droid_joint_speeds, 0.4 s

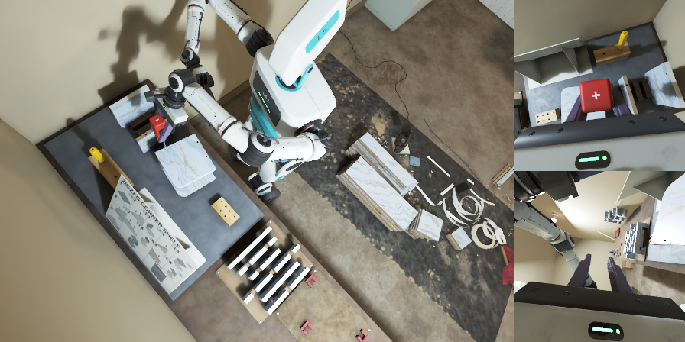R joints 115 69 -124 131 23 31 -26, 339 -23 365, 2 100 0, -1 0 -100, 40. L joints 118 -1 -97 70 -86 88 -101, 553 -41 331, 43 7 -90, 17 -99 0, 42. Torso joints 388. Base. Camera 603 461 1317, -30 -22 -93, -88 44 18

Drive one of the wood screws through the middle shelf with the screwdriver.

[0.00, 0.00, 0.00, 0.00, 0.00, 0.00, 0.00, 0.69, -0.01, 0.01, -0.01, 0.03, -0.01, -0.01, 0.02, 0.75, 0.000, 0.000, 0.000, 0.000]
